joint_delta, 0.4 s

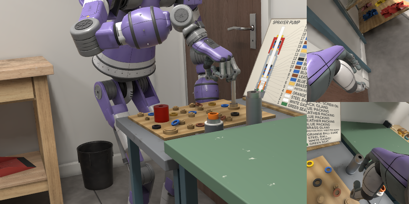R joints 79 42 -57 100 46 -67 42, 580 -134 902, -2 12 -99, 98 18 0, 16, tips 17 24 106, 17 67 107, 6 44 74, -10 40 65. L joints 18 30 -60 47 -91 -26 152, 197 276 435, 0 0 -100, -100 1 0, 34, tips 15 -22 124, 21 -72 125, 4 -71 126, -12 -72 122. Torso joints 431. Base. Camera 1365 -990 1121, -78 59 -22, 62 78 -7

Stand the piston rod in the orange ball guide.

R514450490614472408638501t501500501i500502501m500500501r500500501 L499502502505503501495501t500500500i500501500m500500500r500500500 B500500500
